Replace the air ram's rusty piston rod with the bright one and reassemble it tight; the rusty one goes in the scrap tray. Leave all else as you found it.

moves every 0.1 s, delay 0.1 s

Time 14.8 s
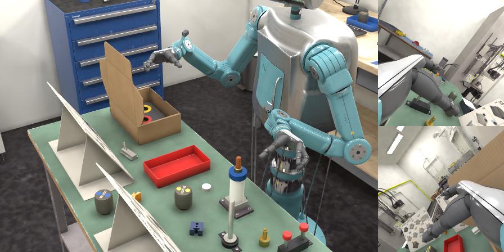C532 R475681646519503402402494481096t515488623i521606624m504606625e542726724 L567704530445513417419516556096t515512623i521394624m504394625e639727577

hold
B500504503
B499514509
B499528518
B498541526
B497550532
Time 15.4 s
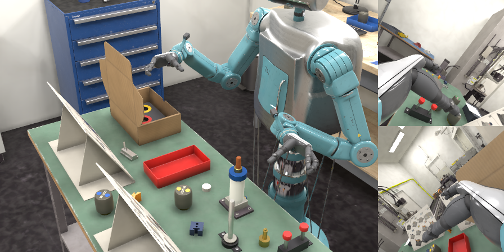C532 R480681629524503403403494476096t515488623i521606624m504606625e542726710 L578704518450513415416516552096t515512623i521394624m504394625e647727569

B496556535
B496559537
B496558537
B496553534
B497545529
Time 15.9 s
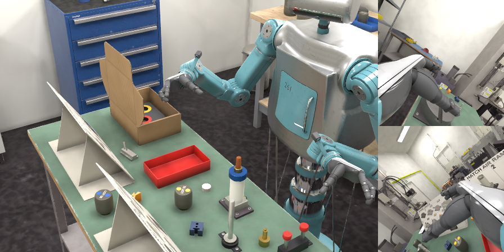C532 R498681581537504407407494463096t515488623i521606624m504606625e548726671 L611704485462514409410515540096t515512623i521394624m504394625e672727546

B498534522
B499521514
hold
hold
hold
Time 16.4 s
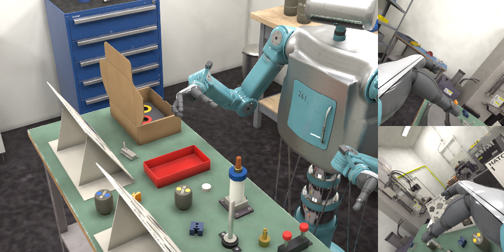C532 R505681567541503409409494459096t515488623i521606624m504606625e552726659 L622704477466513407408516536096t515512623i521394624m504394625e681727540

hold
hold
hold
hold
hold
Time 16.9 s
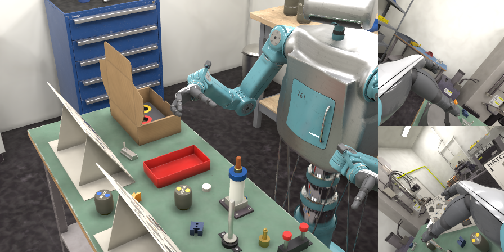C532 R505681568541503409409494459096t515488623i521606624m504606625e551726659 L622704477466513407408516536096t515512623i521394624m504394625e681727540

L498499499500501500500
L493497499498502501500
L486493499496505502500
L479490499495508502500
L471486499493510503500
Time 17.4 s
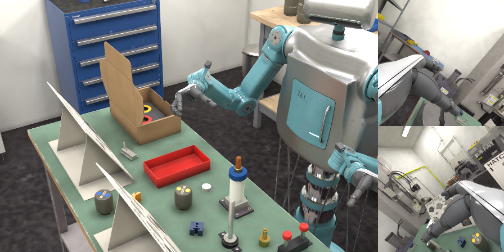C532 R505681568541503409409494459096t515488623i521606624m504606625e551726659 L616701476460508409410515541096t515512623i521394624m504394625e679728538

L464481500491512504500
L458475502489515504500e482503486
L452471506486518505500e480502484
L448466511484520505500e478501480
L444462517482522505500e475499477
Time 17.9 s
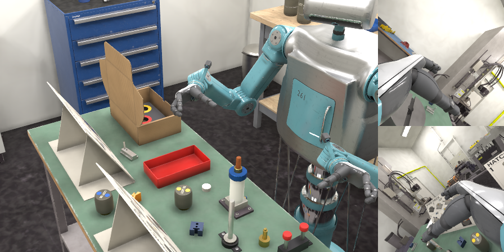C532 R505681568541503409409494459096t515488623i521606624m504606625e552726659 L592686479436485425423520561096t515512623i521394624m504394625e667729529

L441458523480524504500
L440455531479526504500
L441454540476527503500
L443455548474528501500
L446459555472529499500
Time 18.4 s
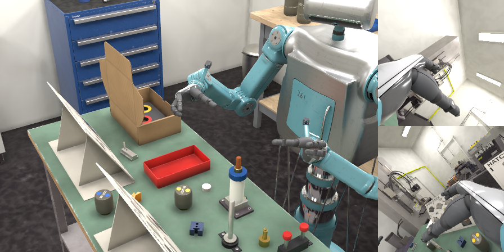C532 R505681568541503409409494459096t515488623i521606624m504606625e551726659 L559661500413459472454545577096t515512623i521394624m504394625e650726516

L449465561471529497500e470477467
L454472565469527495500e470473467
L459482567467526493500e472469468
L464492565466525490500e474466469
L469502560466523487500e476462470
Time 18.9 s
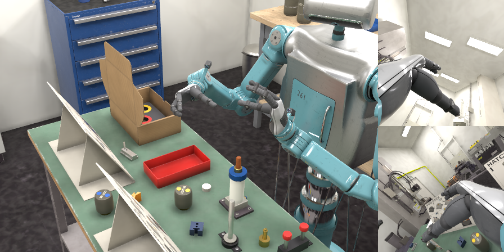C532 R505681568541503409409494459096t515488623i521606624m504606625e552726659 L536649537412471538494586551096t515512623i521394624m504394625e634712500

L474511554467520485500e478459472
L481518548468518484500e481456475
L489523540470517482500e485455478
L496525533471515481500e488454480
L502527526473513480500e490453483
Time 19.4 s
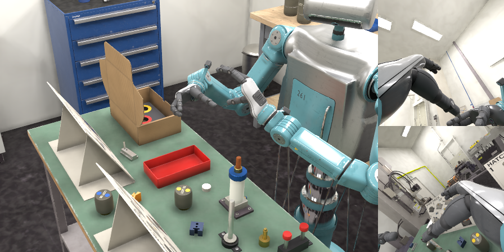C532 R505681568541503409409494459096t515488623i521606624m504606625e552726659 L527661562429526566529595494096t515512623i521394624m504394625e624689488

L508529519474511480500e494453485
L513529512476509480500e497454488
L516529503477506480500e500456491
L517527495478503480500e501459494
L517525487479501480500e504461495
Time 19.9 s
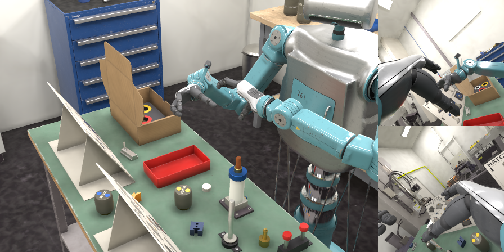C532 R505681568541503409409494459096t515488623i521606624m504606625e552726659 L535678566457574551556567451096t515512623i521394624m504394625e623666482

L518523482481499481500e506463497
L518519478482497483500e508466498
L518515475483496485500e509471499
L517512474485496486500e509472500
L517509475487495487500e510475501
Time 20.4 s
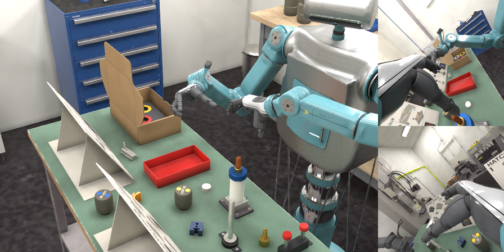C532 R505681568541503409409494459096t515488623i521606624m504606625e552726659 L545689553481596522574529439096t515512623i521394624m504394625e627649481

L516506477488495489500e509480501
L515505479490495490500e508482502
L512503481492495491500e507483502
L511502484493496493500e507488501
L508500488494497495500e504492501
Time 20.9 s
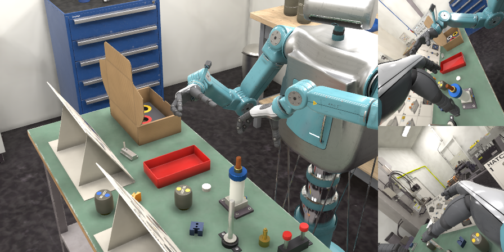C532 R505680568541503409409494459096t515488623i521606624m504606625e551726659 L553691541497600504582505443096t515512623i521394624m504394625e632640481

L506500492496497496500e502495501
L503500495e502495501
hold
hold
hold
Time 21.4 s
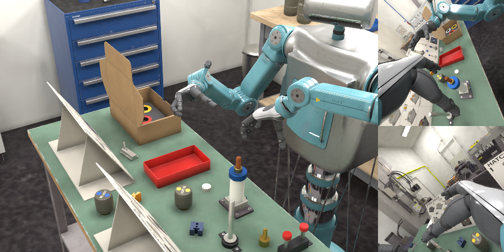C532 R505681568541503409409494459096t515488623i521606624m504606625e552726659 L555691538500600500584500445096t515512623i521394624m504394625e633638482

L500500500
Rt500502501i500498501m500498500 Lt500498501i500502501m500502500
R500502500503499502500t500507501i500493501m500492500 L497503501500504500500t500493501i500507501m500508500
R501506500507498504500t500511501i500489501m500488500 L494506503500508500500t500489501i500511501m500512500
R501509501512497506500t500513500i500487500m500488500 L490510504500512500500t500487500i500513500m500512500
R501511501515496507500t500512500i500489500m500488500 L487513505500515500500t500497500i500501500m500501500
R501512501517495508500t500505500i500499500m500498500 L485515505500517500500t500485501i500509501m500505500
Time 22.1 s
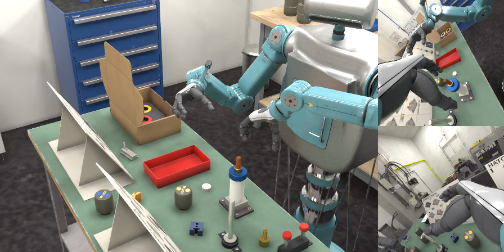C532 R506685568544521413411494454073t515503624i521590625m504592625e546722662 L551695540500600500573500432077t515499624i521407625m504406625e627642482

R502513500517495508500t500510501i500494501m500495500 L485515505500518500500t500497500i500503500
R502513500517495508500t500503500i500499500m500498500 L485515505500518500500t500488500i500507500
R502513500517495508500t500504500i500497500m500495500 L485515505499518501500t500503499i500497499m500501500
R502512500517495508500i500498500m500496500 L486514505500517501500i500499500m500501500
R502512500516495508500t500502500i500499500m500499500 L487513505500515500500e480510509
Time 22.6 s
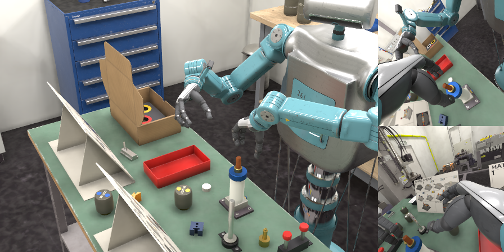C532 R507693568546553429417498445062t515509625i521587626m504586625e536714665 L543703543500600500547500412068t515493624i521410626m504410625e615651486

R501509500512496507500t501515499i500491500m500495500 L490510504500512500500
R501506500508498504500t500499500i500498500m500499500 L493507503500508501500
R501503500505499502500t500497500 L497503501500504501500
Rt499492500 L499501500
hold
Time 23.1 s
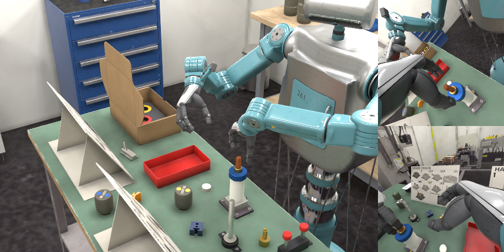C532 R508697569545566439419500441058t515511625i521584626m504584625e532711664 L540706544499600500535500406070t515495624i521411626m504410625e609654488

hold
L496508502499508499500t500502500i500498499m500499500
L493518504499517499500t500503500i500497499m500498500
L494528504500523499500i500497500
L498534501500526500500m500498500
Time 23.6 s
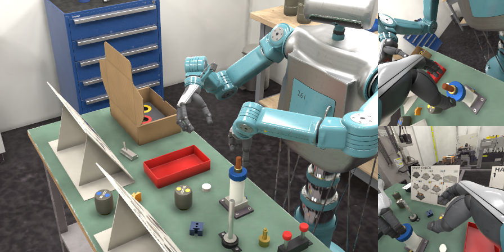C532 R507697569545566439419500441060t515509624i521584626m504584625e532711664 L538713545501600500515499401074t515498624i521408625m504409625e603659493

L500534500500528500500e478520519
L500530500500527500500t500496500i500503500m500503500
L499522500500517500500t500490500i500509500m500509500
L500515500t500487500i500511500m500512500
L501507500499500501500t500487500i500512500m500512500
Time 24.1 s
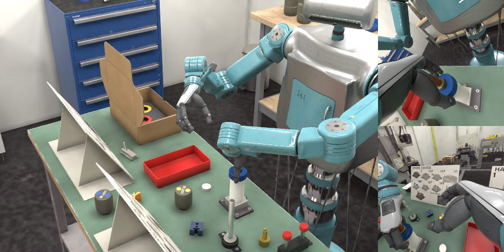C532 R507697569545565439419500441060t515509624i521584626m504584625e532711664 L538727545501600500479500402060t515491624i521415626m504416625e595668501

Lt500501500i500512500m500512500
L500500501t500497500i500501500m500499500
Lt501482498i500506499m500501499
Lt502465494i499514497m500505498
Lt503460490i499520495m500510497
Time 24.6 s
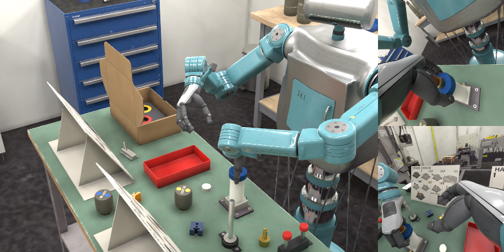C532 R508697569545565439419500441060t515509624i521584626m504584625e532711664 L538728545500600499480499402051t515487624i521421625m504421625e595668500

L500500501500497500500t503463491
L499500501500480500500t503461489i499525494m501514497
L499500501500461500500e526492476
L499500501500452500500
L499500500501454500500
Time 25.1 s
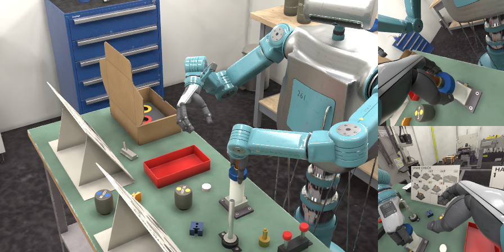C532 R508696569545565439419500441060t515509624i521584626m504584625e532711664 L538728545501600498526498403050t515487624i521422625m504422625e604665492

L499500500502471501500
hold
L499500501501498500500t503462490i499523495
hold
L499500501500500500500
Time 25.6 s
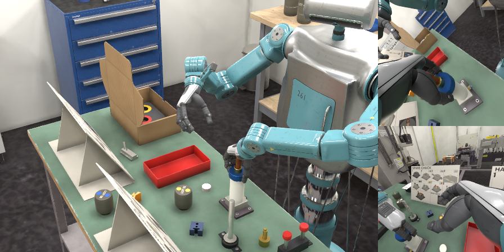C532 R508697569545565439419500441060t515509624i521584626m504584625e532711664 L538728545500600500550500414050t515487625i521422625m504422625e608663489

Lt503464490i499522495m500513497
hold
L499500500500498500500t503465491i499521496m500512497e498495501
L499500500500488500500e501483499
L499500500500477500500
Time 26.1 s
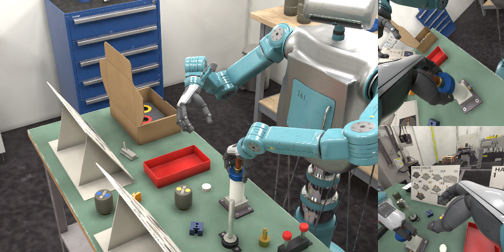C532 R508697569545565439419500441060t515509624i521584626m504584625e532711664 L538728545501600499556499417050t515487624i521422625m504422625e608659489

L499501499500471500500
L499500499501474500500t501477496i499514498m500508498
L499500499501485500500t500494500i500503500m500502500
L498500502t500501500i500499500m500499500
L497500511500497500500t500501500i500499500m500499500
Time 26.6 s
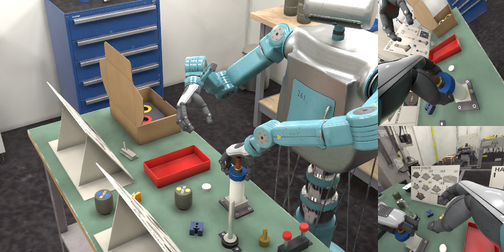C532 R508697569545565439419500441060t515509624i521584626m504584625e532711664 L538728545501600500581499441053t515489625i521421626m504421625e608651489

L495499519500496500500t500501500i500498500m500498500
L490499522500496500500t501499500i500497500m500497500
L485499520500496500500t501499500i500493500m500493500
L480498516500496501500t500498500i500490500m500490500
L476499509500497501500t495494500i500493500m500493500
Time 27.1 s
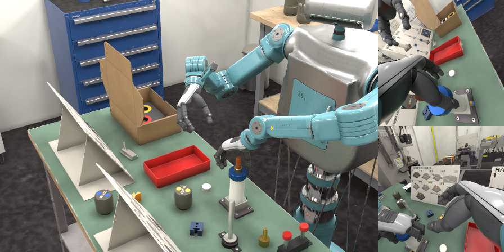C532 R508696569545566439419500441060t515509624i521584626m504584625e532711664 L533728554501600500585499448073t523502624i521414626m504414625e601651495

L473499501500497501500t491493500
L473499492500497500500t490492501
L478500483499497500500t488495501
L486501477499497500500t485501500
L498502475500497500500t484505499e506500494
